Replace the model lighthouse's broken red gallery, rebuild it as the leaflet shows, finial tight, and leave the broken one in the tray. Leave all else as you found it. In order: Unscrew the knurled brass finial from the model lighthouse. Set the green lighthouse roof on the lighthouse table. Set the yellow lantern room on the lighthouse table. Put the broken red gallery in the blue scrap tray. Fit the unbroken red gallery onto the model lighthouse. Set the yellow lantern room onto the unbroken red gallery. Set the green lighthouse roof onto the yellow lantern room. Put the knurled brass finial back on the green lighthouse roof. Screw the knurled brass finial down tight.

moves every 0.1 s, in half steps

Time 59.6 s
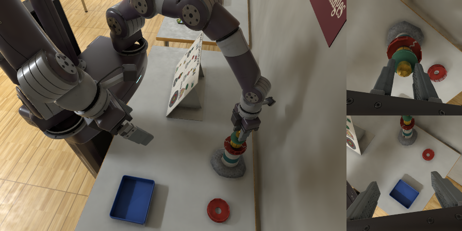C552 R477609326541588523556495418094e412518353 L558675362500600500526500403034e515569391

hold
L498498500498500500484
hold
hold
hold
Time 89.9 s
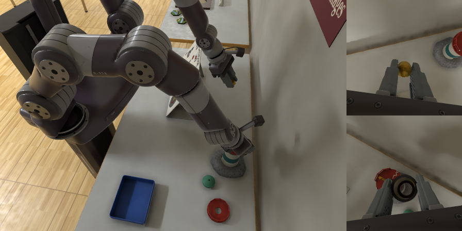C552 R558669346553579530549501413043e485565335 L557658413552585491450521416024e484555426

R499586457500508498500
R499590457500508498500
R499590457500508498500
R499588455498508498500
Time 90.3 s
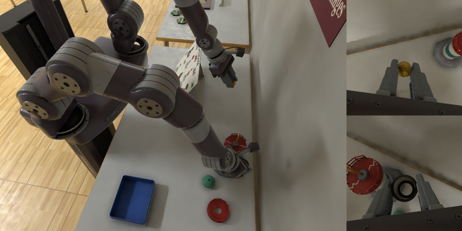C552 R558689337555579528544501410043e489582329 L557658413552585491450521416024e483555426

R497590458498508498500
R498588462500508500500
R498582470500508500500
R499572478
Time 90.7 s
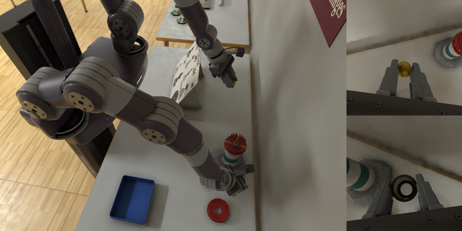C552 R558706330556579525540501408043e490601324 L557658413552585491450521416024e483555426

R499564486
R498556490498502498500
R499546494
R500534498500502498500
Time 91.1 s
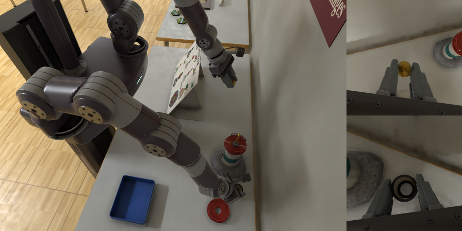C552 R558719328556579524539500408043e490614323 L557658413552585491450521416024e483555426

R498518500
hold
hold
hold
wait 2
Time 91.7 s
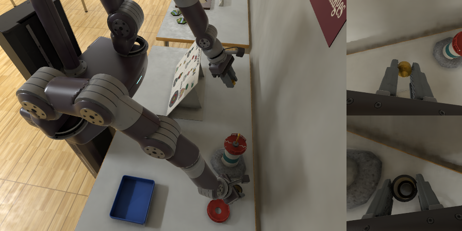C552 R558722328557579524539500408043e489617324 L557658413552585491450521416024e483555426

R498502500
R498506500
R498508500
R500506500
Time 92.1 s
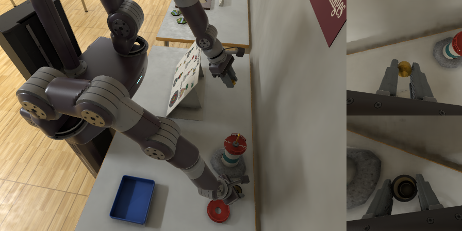C552 R558723328557579524539500408043e489618324 L557658413552585491450521416024e483555426

R498506500
R498506500
hold
R498498500
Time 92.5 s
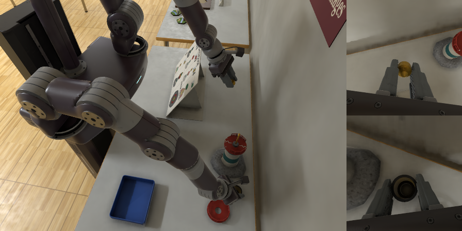C552 R558724328557579524539500408043e489620324 L557658413552585491450521416024e484555426

hold
hold
hold
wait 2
R496498499500500500515
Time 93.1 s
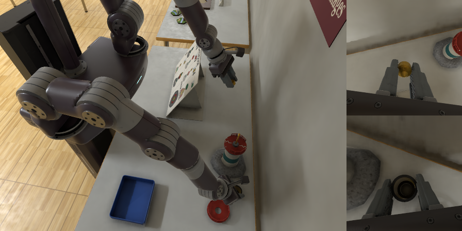C552 R558724328557579524539500408043e489620324 L557658413552585491450521416024e483555426

hold
hold
hold
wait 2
R498478500
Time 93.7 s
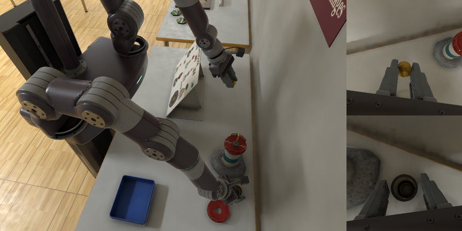C552 R558724328557579524539500408058e489619324 L557658413552585491450521416024e483555426

R498456500
R493436504
R488422509500498502536
R479412517
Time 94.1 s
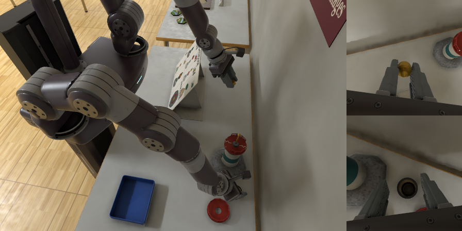C552 R557711328557579524539500408072e489606324 L557658413552585491450521416024e484555426

R471408525499496504500
R468406533499494504500
R472410541499494504500
R482414551499490504500
